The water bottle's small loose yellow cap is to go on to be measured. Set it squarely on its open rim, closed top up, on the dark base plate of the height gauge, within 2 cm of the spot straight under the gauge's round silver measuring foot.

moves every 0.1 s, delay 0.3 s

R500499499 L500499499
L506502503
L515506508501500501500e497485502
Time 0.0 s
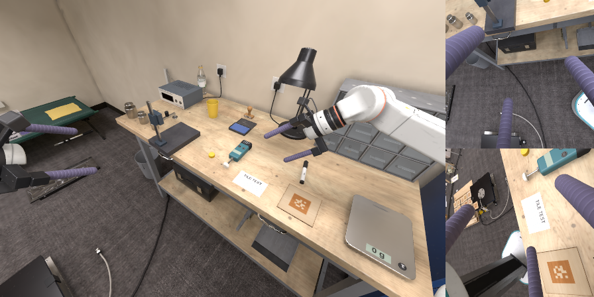C542 R545593366431568523530497595116e648568274 L412574329532563571587511451116e349591215

L524510515502501503500e496474507
L532514521503501503491
L536516524503501503500
L538518525503501503484
L537518526503501503500
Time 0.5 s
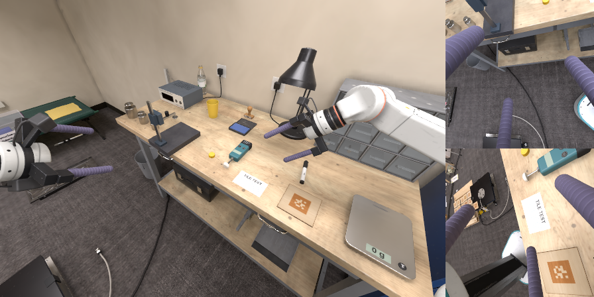C542 R545593366431568523530497595116e648568274 L420578335531562572586514451116e348584217

L535517525503501503500
L534517524503501503494
L534517524503501503500
L534518525504501503493e519468549
L534519526504501503500e522475552
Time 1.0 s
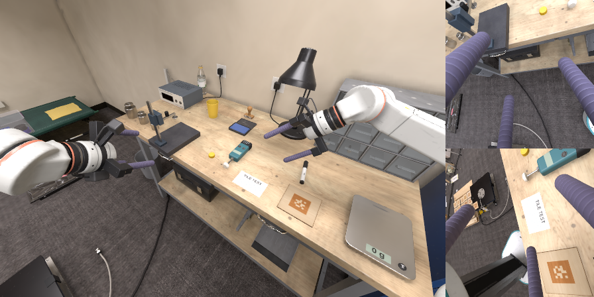C542 R545593366431568523530498595116e647568274 L440588349528561574584521450095e349558233

L535521527503501503494e526480555
L535521528503501503500e530486555
L534522529504501503495e532492554
L532522529504501503500
L531524529504501503500
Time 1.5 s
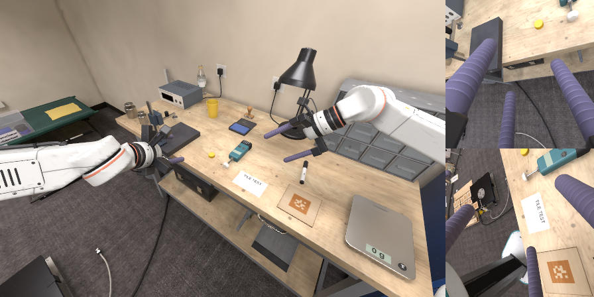C542 R545593366431568523530497595116e647567274 L459600364526560576582529450081e361540260

L529526530504500503500
L526526531503500503500
L522526529503501503500
L517524526503501503500
L510520521503500502500
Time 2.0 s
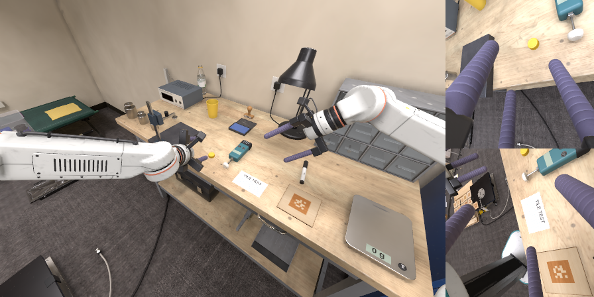C542 R545593366431568523530498595116e647568273 L477614381523557579579537451076e379539288

L504514514502500501500
L500506506
L499500501
L499499500501500500500
hold
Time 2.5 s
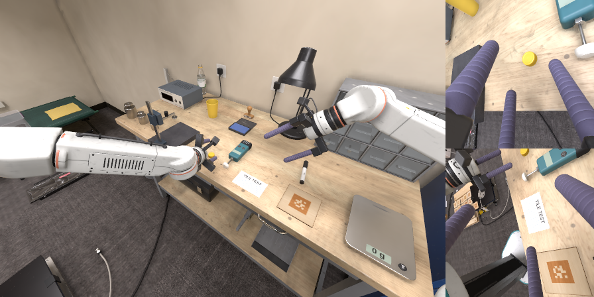C542 R545593366431568523530498595116e647568273 L484626392521555580577542451076e391546301

L499499499
hold
hold
L498498498
L497497498
hold
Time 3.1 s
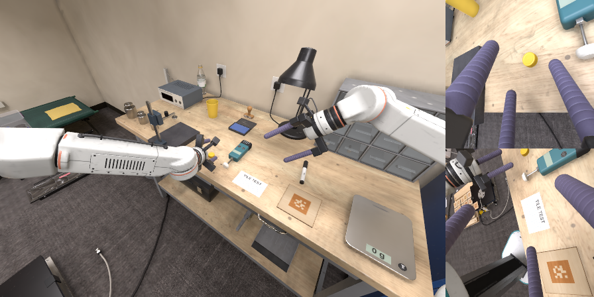C542 R545593366431568523530498595116e647568273 L484626392521555581576542451076e391547302

hold
hold
L502506506500500500489
L504513514500500500477
L506517519
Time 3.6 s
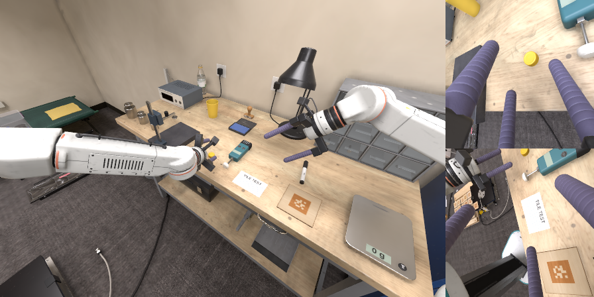C542 R545593366431568523530498595116e647568273 L484625392521555581577542451076e391547301

L506518520500500499489
L505516517
L503514513
L502511509
L501508506
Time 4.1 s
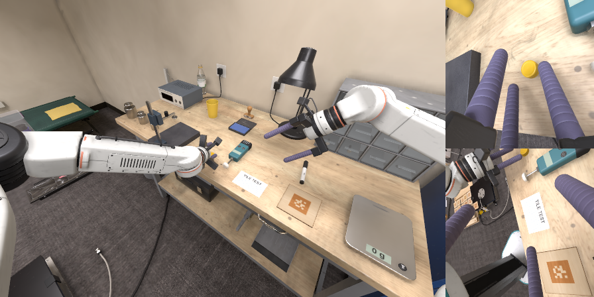C542 R545593366431568523530498595116e647568273 L487634401522555581577541451048e396553306

L500504503
L500501501501500500460
L500500500501500500460
L499500500500500500460
L499500500500500500460
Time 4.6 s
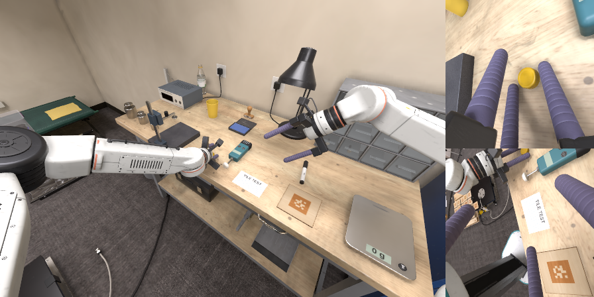C542 R545593366431568523530498595116e647568273 L488639406522555581577541451048e399558309

L499499499500500500490
L500499498500500500490
L500499499500500500490
L499499499
hold
hold
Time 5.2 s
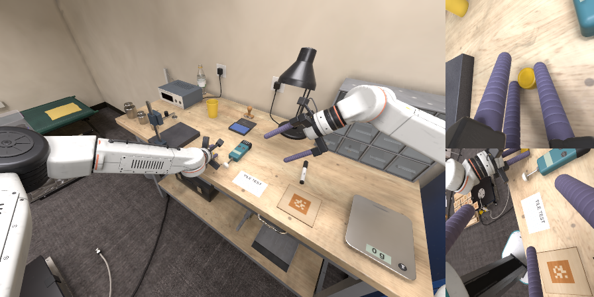C542 R545593366431568523530498595116e647568273 L488639406522555581577542451037e399558310

hold
L498491499500498500500
L495482500500495500500
L489473501500492500500
L480469503500490500500
L468471507500487500500
L458476510500485500500
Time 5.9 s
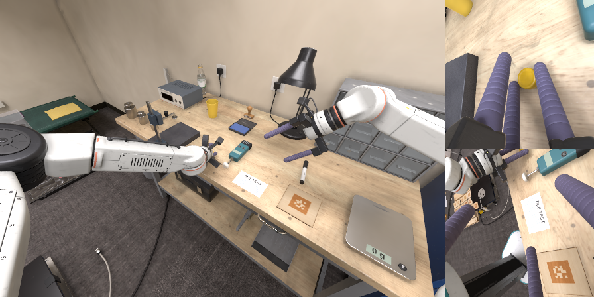C542 R545593366431568523530498595116e647568273 L487635407519555582578542454037e400556309

L452483514500485500500
L451489518500485500500
L453495522500485501500
L456501525500485501500
L463505527500486500500
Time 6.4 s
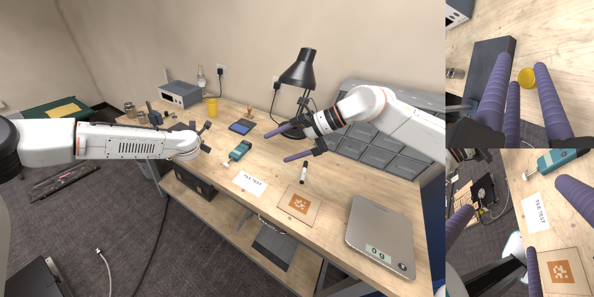C542 R545593366431568523530498595116e647568273 L469622412499555584587541474037e397546305

L470507526501488500500
L479507522501491500500
L488505517501493500500
L495502509
hold
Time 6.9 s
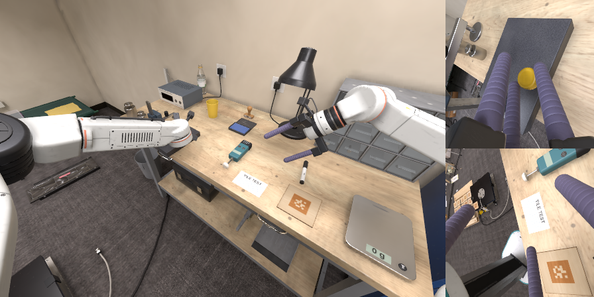C542 R545593366431568523530498595116e647568273 L447623426477555580591542498037e400549308

L499498499500500500500
hold
L499499499
hold
hold
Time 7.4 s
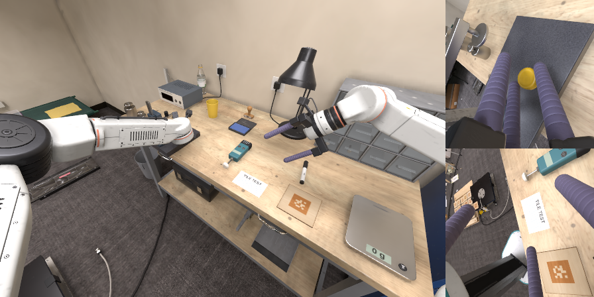C542 R545593366431568523530498595116e647568273 L444625431472555579591542504037e404552310

hold
L500500499
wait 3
L496502505
L492506511
L492508514
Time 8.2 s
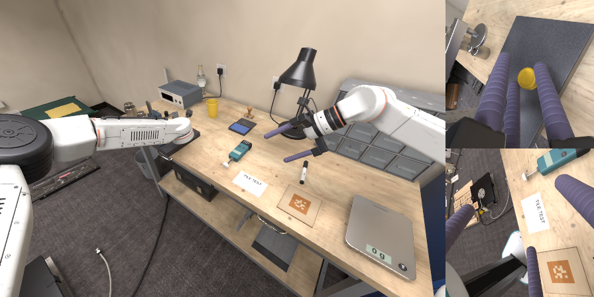C542 R545593366431568523530498595116e647568273 L444625431472555579591542504037e404552310

L493508514
L493507511
L494505508
L496504506
L497503503
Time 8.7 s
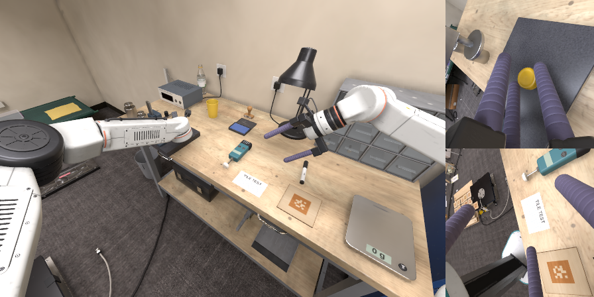C542 R545593366431568523530498595116e647568273 L441629437471555578591542504037e406557312

L498501501
hold
hold
L499500499500500500510
L499500499500500500509
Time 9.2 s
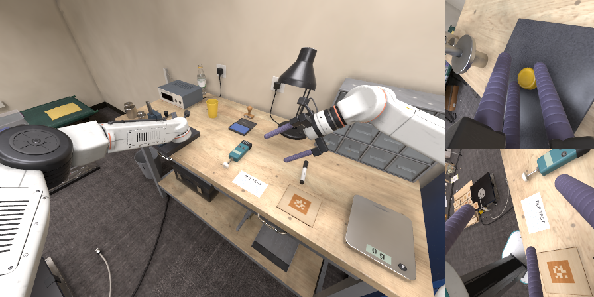C542 R545593366431568523530498595116e647568273 L439631441472555579591542504037e407560313

hold
hold
L500497497
L503493490
L505488481
L508483473
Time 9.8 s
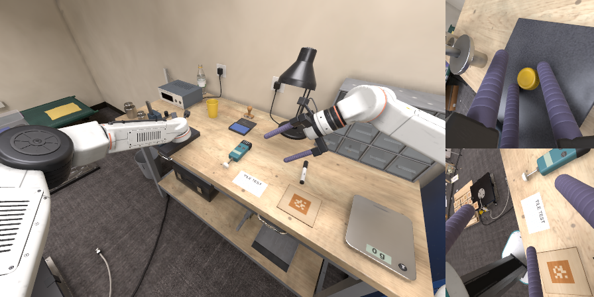C542 R545593366431568523530498595116e647568273 L439632441472555579591542504046e407560313

L510479467500500500514
L512476462
L513475461500499500540
L512477463499499500533
L511479466499500500534
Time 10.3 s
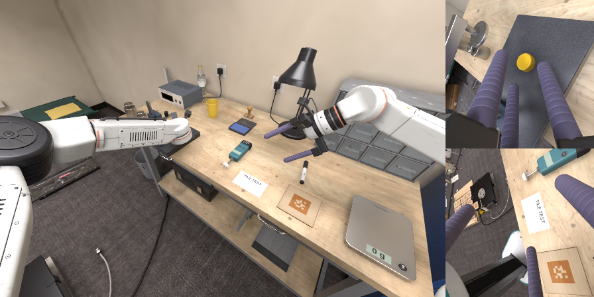C542 R545593366431568523530498595116e647568273 L443625430472554579591542503046e403552309

L508482473
L505487480
L503493489
hold
hold
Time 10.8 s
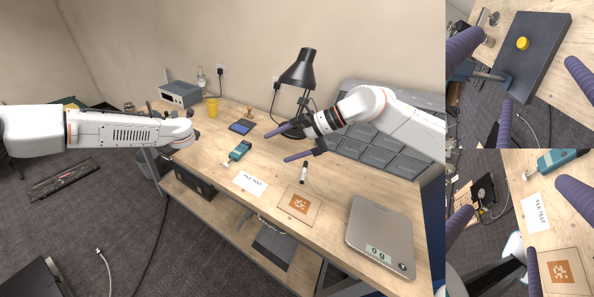C542 R545593366431568523530498595116e647568273 L450613412472554579591542503116e399539302

hold
hold
hold
hold
hold
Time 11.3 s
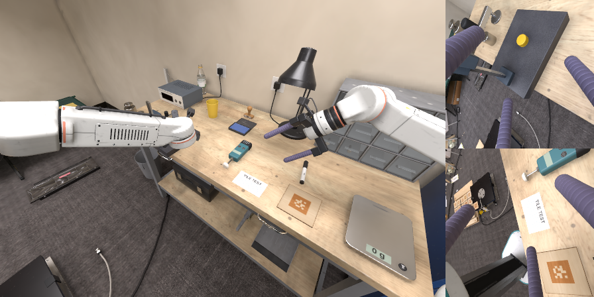C542 R545593366431568523530498595116e647568273 L451612409472555579591542503116e399537301

hold
hold
hold
hold
hold
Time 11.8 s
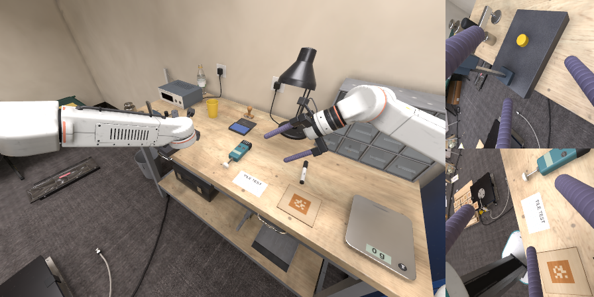C542 R545593366431568523530498595116e647568273 L451612409472555579591542503116e399537301

hold
hold
hold
hold
hold
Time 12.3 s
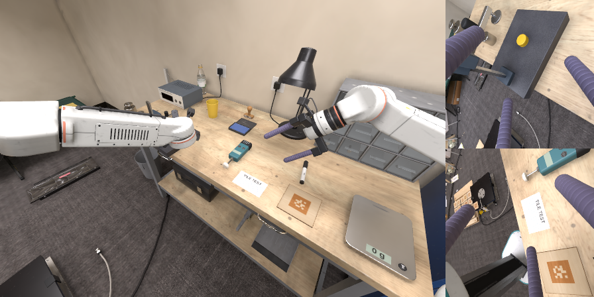C542 R545593366431568523530498595116e647568273 L451612409472555579591542503116e399537301

done
